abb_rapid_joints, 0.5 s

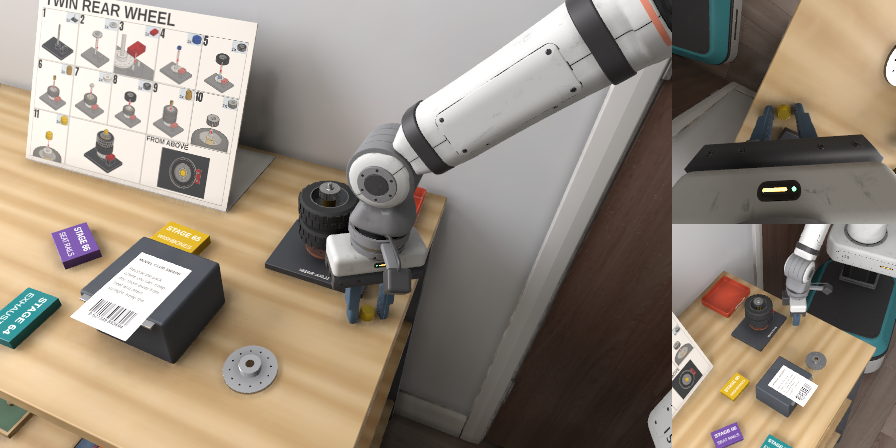R joints 12 29 108 0 43 55, 559 -109 12, 1 0 -100, 93 38 1, 30. Torso joints 317. Camera 553 304 492, 10 -77 -63, -99 -17 4
MoveAbsJ [12.5,29.1,107.6,0.3,43.0,55.1], vmax, fine, tool0;
g_MoveTo 30.5;
Set_torso [317.2];

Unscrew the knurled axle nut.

MoveAbsJ [12.8,24.9,104.7,0.2,50.0,63.9], vmax, fine, tool0;
g_MoveTo 42.6;
